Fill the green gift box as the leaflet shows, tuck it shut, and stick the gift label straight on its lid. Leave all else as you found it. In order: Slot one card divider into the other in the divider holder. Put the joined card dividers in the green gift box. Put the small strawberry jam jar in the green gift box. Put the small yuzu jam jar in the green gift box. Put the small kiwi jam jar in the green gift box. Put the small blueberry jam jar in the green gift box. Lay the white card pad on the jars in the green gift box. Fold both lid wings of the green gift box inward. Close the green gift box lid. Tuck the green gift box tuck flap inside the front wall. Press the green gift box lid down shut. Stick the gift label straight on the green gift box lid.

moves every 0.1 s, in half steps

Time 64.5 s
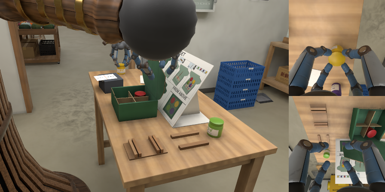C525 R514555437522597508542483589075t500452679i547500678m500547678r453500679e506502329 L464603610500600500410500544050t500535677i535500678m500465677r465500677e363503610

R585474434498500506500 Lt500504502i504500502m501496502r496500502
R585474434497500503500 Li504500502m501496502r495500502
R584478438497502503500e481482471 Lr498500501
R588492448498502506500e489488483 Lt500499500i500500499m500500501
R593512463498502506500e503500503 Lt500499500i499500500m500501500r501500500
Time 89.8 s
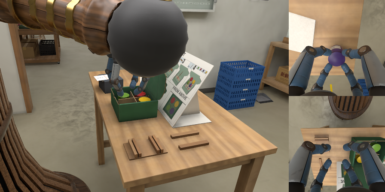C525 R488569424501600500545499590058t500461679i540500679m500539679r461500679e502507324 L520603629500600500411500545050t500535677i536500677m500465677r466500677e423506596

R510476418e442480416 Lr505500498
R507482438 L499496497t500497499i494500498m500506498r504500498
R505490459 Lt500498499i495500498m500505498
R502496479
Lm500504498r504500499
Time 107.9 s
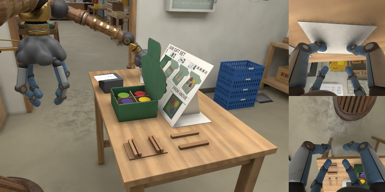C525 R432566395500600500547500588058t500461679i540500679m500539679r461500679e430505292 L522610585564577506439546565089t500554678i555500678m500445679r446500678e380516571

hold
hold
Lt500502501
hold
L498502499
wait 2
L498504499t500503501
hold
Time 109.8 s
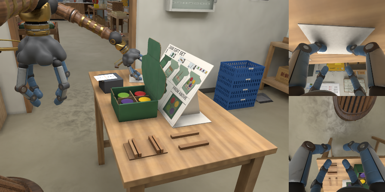C525 R432566395500600500547500588058t500461679i540500679m500539679r461500679e430505292 L501610589564576510436545562089t500553678i554499679m500445679r446500678e361512584

L443506508t500508502i501501500
L445506509498496499500
L444506511498494499500
L445506509t500508502
L445506509497496501500
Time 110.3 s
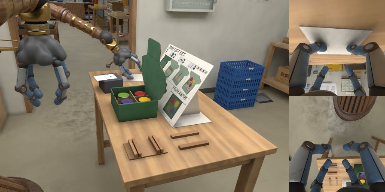C525 R432566395500600500547500588058t500461679i540500679m500539679r461500679e430505292 L487610592563576513434545560089t500554679i554500679m500445679r446500678e347513589

L444506506497496501500
L445506503497496501500t500509501
L445506498498496499500
L445506494498496499500
L444506489497496501500t500509502
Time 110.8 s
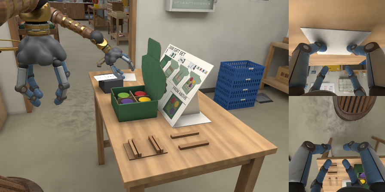C525 R432566395500600500547500588058t500461679i540500679m500539679r461500679e430505292 L473610592563576515432545558090t500554678i554500679m500445679r446500678e332515593

L447506486497494501500
L447506486
L446506485498496499500
L446506485498494499500
L447506486
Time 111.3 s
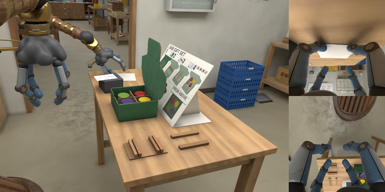C525 R432566395500600500547500588058t500461679i540500679m500539679r461500679e430505292 L459610589562576518429545555093t500558679i554499679m500445679r446500678e318519593

L447504486496496500500t500503500
L447504486497496501500t500502500
L448504484498496499500t500502501
L447504486498496499500
L447504486498496499500t500502501
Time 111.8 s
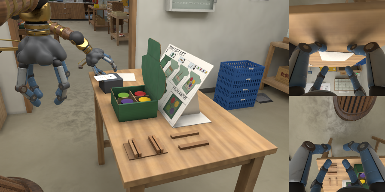C525 R432566395500600500547500588058t500461679i540500679m500539679r461500679e430505292 L445610585562576519428545552091t500555679i555500679m500445679r446500678e305523592

L448504484498496499500
L447504486497494501500
L451504488
L459504489498496499500t500505501
L471504491
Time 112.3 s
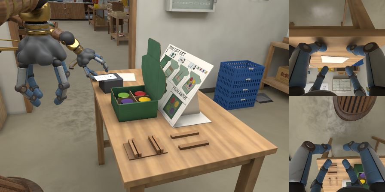C525 R432566395500600500547500588058t500461679i540500679m500539679r461500679e430505292 L432610582561576521426545549089t500553679i555500679m500445679r446500678e292526590

L485504494
Lt500506501
hold
Lt500507501
L504492501500500500500
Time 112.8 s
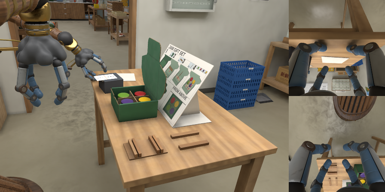C525 R432566395500600500547500588058t500461679i540500679m500539679r461500679e430505292 L431610581561577521426545549089t500553679i555500679m500445679r446500678e291526589

L512482502
L531474508497500501500t500503500
L552472516496500505500t500497499
L575476522496500509500t500495499
L594488523497500514500
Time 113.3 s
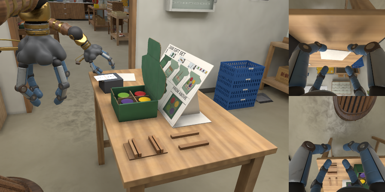C525 R432566395500600499547500588058t500461679i540500679m500539679r461500679e430505292 L445605586556580519423542548092t500556679i555500679m500445679r445500678e304519593

L604494525496500516500e641456507
L606494526494498515500e641460496
L604492525494498515500e634472485
L603492527496500516500e632484474
L601494526497500514500e630494464
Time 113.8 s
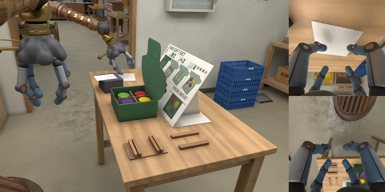C525 R432566395500600499547500588058t500461679i540500679m500539679r461500679e430505292 L475605594543589515417532546091t500555679i555500679m500445679r445500678e341509592

L598494525497500514500e627502455
L594496523497500514500e622512444
L584500522498498512500e616516438
L568510518499498508500e604520437
L544520513500500504500
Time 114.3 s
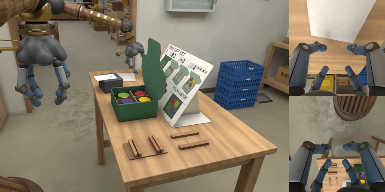C525 R432566395500600499547500588058t500461679i540500679m500539679r461500679e430505292 L498606599532594510414525544091t500555679i555500679m500445679r445500678e373512577

L524528509
L513532509
L509526505
L501512503
hold
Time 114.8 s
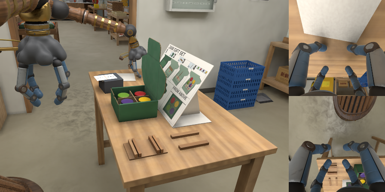C525 R432566395500600500547500588058t500461679i540500679m500539679r461500679e430505292 L502612601532594511414524544091t500555679i555500679m500445679r445500678e380517571

hold
L498498499500500500500
hold
hold
hold
L496500499
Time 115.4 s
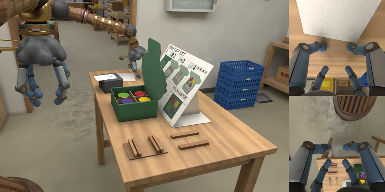C525 R432566395500600500547500588058t500461679i540500679m500539679r461500679e430505292 L502613601532594511414524544091t500555679i555500679m500445679r445500678e380517571

L496504499
L496506499
L493506497
L479504494
L466504489t500502501
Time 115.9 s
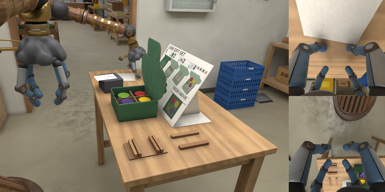C525 R432566395500600500547500588058t500461679i540500679m500539679r461500679e430505292 L500613601532594511414524545088t500553678i553499679m500445679r445500678e378517572

L456504487
L452504486
L450504485t500504501
L450504485i503502500
L451506488t500505501
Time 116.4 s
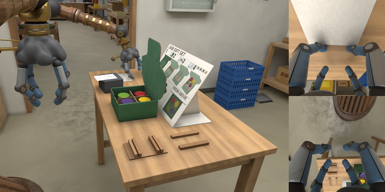C525 R432566395500600500547500588058t500461679i540500679m500539679r461500679e430505292 L489613597532594512414524544088t500552678i553499678m500445679r445500678e365516581

L452506486t500505502i504502501
L450506485t500506502
L450506485t500507502
L449506487
L450506485
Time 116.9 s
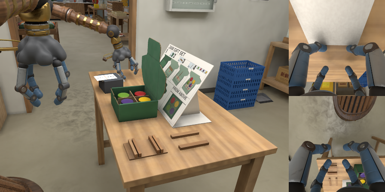C525 R432566395500600500547500588058t500461679i540500679m500539679r461500679e430505292 L475613593532594512414524545089t500553679i554500679m500445679r445500678e352515587

L450506485t500507501i503502501
L450506485
L450506485t500507501
L450506485i503502501
L449506487t500506502
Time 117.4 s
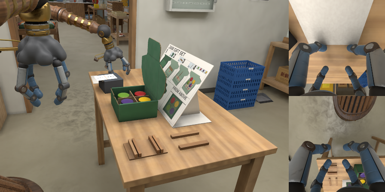C525 R432566395500600500547500588058t500461679i540500679m500539679r461500679e430505292 L463613590532594512414524545091t500555679i555500679m500445679r445500678e340515591

L451506488
L457506488
L468506490
L481506493i503501500
Lt500505501
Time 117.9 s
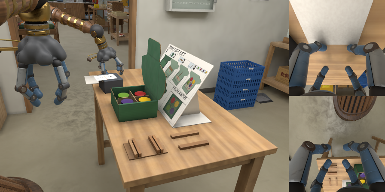C525 R432566395500600500547500588058t500461679i540500679m500539679r461500679e430505292 L454613587532594512414524545091t500555679i555501679m500445679r445500678e332515593

Li502500500
hold
L498498499500500500500t500501500i500500501m500501500r501500500
L498488499t500493500i493500500m500507500r506500500
L497478497499500497500t500487499i488500500m500512500r511500500
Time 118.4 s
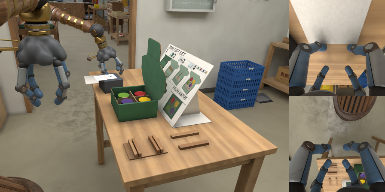C525 R432566395500600500547500588058t500461679i540500679m500539679r461500679e430505292 L453611587531594512414523545084t500552679i553501679m500448679r448500678e332515593

L488466493500500496500t500486499i487499499m500512500r511500500
L476462489501498492500t500487499i487500499m500512500r511500500
L451474481504498484500t500490500i488500500m500511500r511500500
L427492472509500478500t500498499i495500499m500504499r504500499e395520505
L412502466508502473500t500500501i499500500m500501500r501500500e376538495
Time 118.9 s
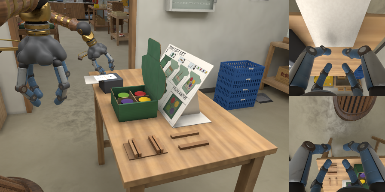C525 R432566395500600500547500588058t500461679i540500679m500539679r461500679e430505292 L444605583542590515416531545054t500536678i537500679m500463679r462500678e315515594

L409504463509502471500t500499500i498500500m500502500r503500500e362558481
L409506463510500469500t500497499i496500499m500505499r504500499e357570464
L409506463510500469500t500499500i500500501m500501500r500500501e362562453
L409504463509500471500i499500500m500501500r499500500e372530455
L411504464509500471500t500497500i496500499m500504499r504500499e381510454
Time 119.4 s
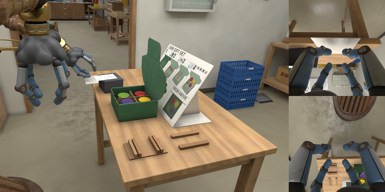C525 R432566395500600500547500588058t500461679i540500679m500539679r461500679e430505292 L417606573567570523430551550052t500536679i536500679m500465678r463500679e276529584

L422508468507500475500t500501500i499500500m500499500r500500501e398510452
L435510473508500479500t500497499i496500499m500504499r504500499e423506460
L447514477506500483500t500500501i501500501m500498501r500500501e455482483
L465532484502500490500e484486496
L484548492500502496500e503506499
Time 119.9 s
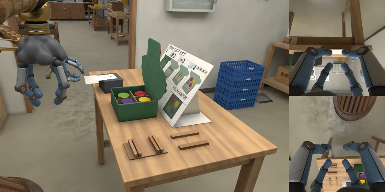C525 R432566395500600500547500588058t500461679i540500679m500539679r461500679e430505292 L404610567577558527438558552048t500534679i534500679m500466678r466500679e258528576

L502552501501502498500e521516506
L515546506i501500500e538514517
L529526509e549506523
L540508513e551502524
L540498513e546502520
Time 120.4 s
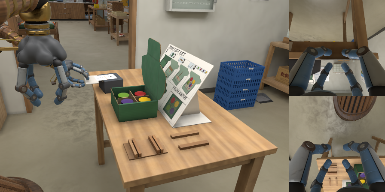C525 R432566395500600499547500588058t500461679i540500679m500539679r461500679e430505292 L410619569578557526439559553049t500534679i535500679m500465679r466500679e267531579

L532498510e537502516
L518498505e524500511
hold
hold
Lt500496500i497500500m500503500r503500500
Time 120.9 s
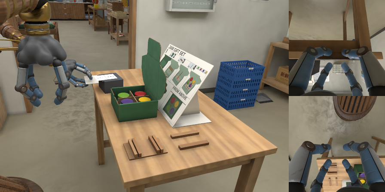C525 R432566395500600500547500588058t500461679i540500679m500539679r461500679e430505292 L414619571578557526439558553049t500534679i535500679m500465679r466500679e272531582

L498498499t500494500i495500500m500505500r505500500
Lt500494500i495500500r505500500
Lt500494500i495500500m500505500r505500500
Lt500494500i495500500m500505500r505500500
Lt500494500i495500500m500505500r506500500
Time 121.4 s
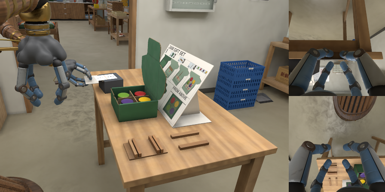C525 R432566395500600500547500588058t500461679i540500679m500539679r461500679e430505292 L414619571577557526439558553033t500524679i528500679m500472679r473500679e272531582

Lt500494500i495500500m500505500r506500500
Lt500494500i495500500m500505500r506500500
Lt500494500i494500500m500505500r506500500
Lt500499500i494500500m500506500r501500500
Lt500500499i494500500m500501500r501501499
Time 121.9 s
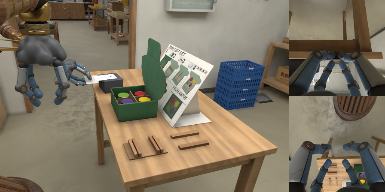C525 R432566395500600500547500588058t500461679i540500679m500539679r461500679e430505292 L414619571578557526439559553022t500519680i520500679m500478680r478499680e271531582

Li494500499
Li494500500
Li494500499
Lt500497498i497500498m501504498r504501498
Lt500494497i494500495m501508496r509501496
Lt500492496i490500493m501512494r512501494
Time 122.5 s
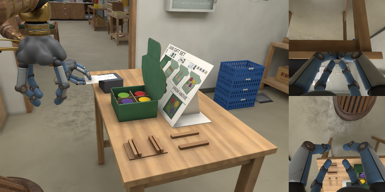C525 R432566395500600500547500588058t500461679i540500679m500539679r461500679e430505292 L414619571578557526439559553021t500519679i515501679m499479679r478499679e271532581

hold
Li491499495
hold
hold
R512500502t500505500i494500500m500495500r505500500 L498484499
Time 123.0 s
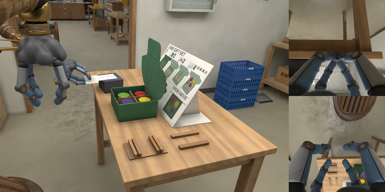C525 R432566395500600500547500588058t500461679i540500679m500539679r461500679e430505292 L414619571578557526439559553016t500517678i514501678m497482678r481498678e271532581

R531500508 L498466499
R553498514t500505500i494500500m500494500r505500500 L496454499501500498500
R572498519t500505500i494500499m500494500r505500500 L496442499502500494500
R586498522t500501500i497500499m500498500r501500500e527494530 L493424497505500487500
R591498524501498498500t500504498i493500497m500494497r506500497e530492533 L492408493507498481500m502503498r504501498e464482488
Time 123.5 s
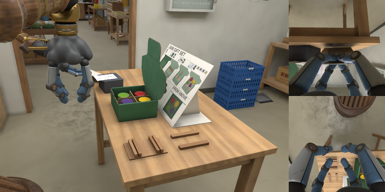C525 R451566401499600499546501589044t500468679i531500679m500532679r468500679e435504298 L413602570581551528443562554007t500513676i511501676m498486675r486500676e266526581

R593498525t500502500i498500500m500498500r502500500e531494537 L501404481509498478500r504500498e493466506
R593500525t500503500i497500499m500496499r504500499e530496539 L517408466509500478500i495500497e514474514
R595500526t500505498i493500497m500492497r507500497e531494542 L539428444506502483500r503499498e541508516
R595500526501498498500t500500501i501500501m500501501r500500501e531492542 L553450428504502491500m501504498
R589498524 L561466419502500494500e585560513
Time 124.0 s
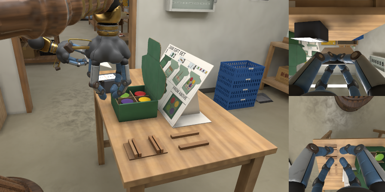C525 R478566409498600500545501589035t500472678i526500677m500526678r473500677e444503309 L423582557588538530452566558007t500513676i511500676m498486675r486499675e273523585

R578496519m500505502 L560476412502500494500e584582500
R557496513t500499500 L553484407
R536498507501500496500 L549488405
R518498503 L548490403501500498500i495501497
L548492403e613574475
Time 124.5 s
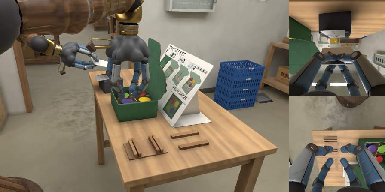C525 R490566412499600500545501589040t500470679i529500679m500530679r470500679e448502316 L437579534588536530453566559007t500513676i511501676m498486675r486499675e299544583

L546492402501500498500e614572467
R496498499 L546494402i495501498r503499499e613570458
L546496404501500496500e608568447
L546496404e605564440
L546498404e599560433
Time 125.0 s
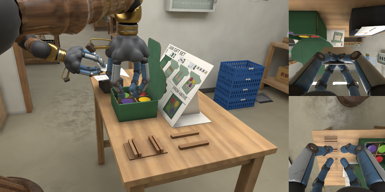C525 R490566412500600500545500589040t500470679i529500679m500530679r470500679e448501316 L452578505589534530454566559008t500513676i511501676m498486675r486499676e329563571

L546500402r504499498e595554427
L546502404501502496500e588548422
L543502405r504501498e581540422
L542502409e575532422
L539500416500500496500m500504498e564524428
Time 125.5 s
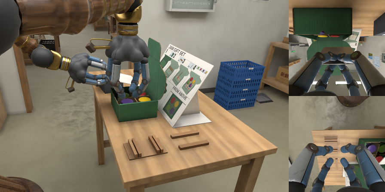C525 R490566412500600500545500589040t500470679i529500679m500530679r470500679e448501316 L464578481589533530455566560007t500513676i511501676m498486675r486499676e353576550

L528500438e546516447
L517498462501502498500e527508468
L506498483501502498500
hold
hold
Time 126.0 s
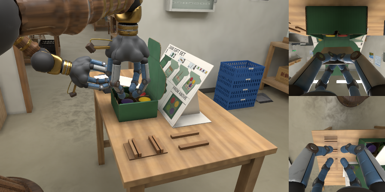C525 R490566412500600500545500589040t500470679i529500679m500530679r470500679e448501316 L469579471590532530456567560007t500513676i511501676m498487675r486499676e361578541

L499498502
Lr504500498
hold
R497498503 L497498503
L496498505
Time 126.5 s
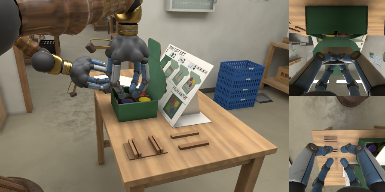C525 R490566412500600500545500589040t500470679i529500679m500530679r470500679e448501316 L469579471590532530456567560007t500513676i511501676m498487675r486499676e360578541

hold
Lm500503499
hold
hold
L510506506500502500500
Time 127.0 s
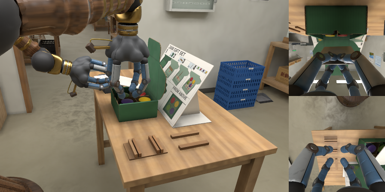C525 R490566412500600500545500589040t500470679i529500679m500530679r470500679e448501316 L469579471590532530456567560007t500513676i511501676m498487676r486499676e360578541

R497498503 L525516512r505499497
L534524517501504498500
L538528519
L528528515500504500500t500497499m500504498
L516526508e501494509
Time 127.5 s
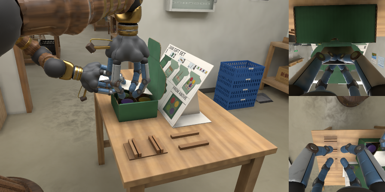C525 R490566412500600500545500589040t500470679i529500679m500530679r470500679e448501316 L479586475591531527459567562007t500513676i511501676m498487676r486499675e360577543

L507524505r504501498
L501522503t500498499i495499498m500503499r503501499
L499512502t500499499i498500499m500501499r501500499
Lt500501500i501500500m500499500r500499500
Lt500502500i502500500m500499500r499500500
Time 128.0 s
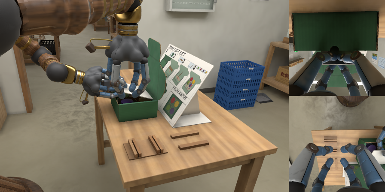C525 R489566412500600500545500589040t500470679i529500679m500530679r470500679e448501316 L480590475591531527459567562009t500514677i512501677m498485676r485499676e359577543

Lt500502500i502500500m500498500r498500500
Lt500503500i503500500m500497500r497500500
Lt500503500i503500500
Lm500499500r499500500
Lr501500500
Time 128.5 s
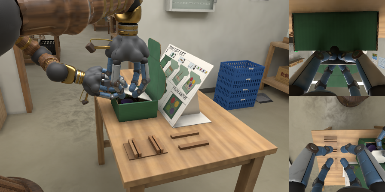C525 R490566412500600500545500589040t500470679i529500679m500530679r470500679e448501316 L480590475591531527459567562016t500518677i516501677m498483676r483499676e359577544

hold
hold
R506492511501486498500 L485500499
R517486522503472497500 L474502494
R528482534505458498500 L469504492t500502501i504500501m501498501r498501501
R535478543505448498500 L465504491t500503501i505500501m502497501r496501501
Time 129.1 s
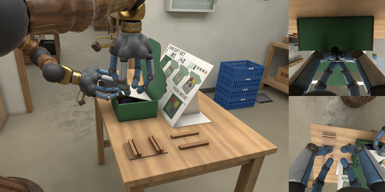C525 R493564415501600502531498595040t500470679i529500679m500530679r470500679e450501320 L476591474591531527459567562016t500518677i516501677m498483676r484499676e357578544

R538474547506444496500e521492545 L463500490t500503501i505499501m502496502r495501502
R539474549507444494500e520490544 L461494489t500505501i506499501m501494502r494500502
R541476550507444494500e520492548 L452480490500502500500t500509501i510499501m501490502r490500502
R542474553506444496500e522488555 L449466500502506505500
R540474556506444496500e522492560 L478450528508518514500e503454563
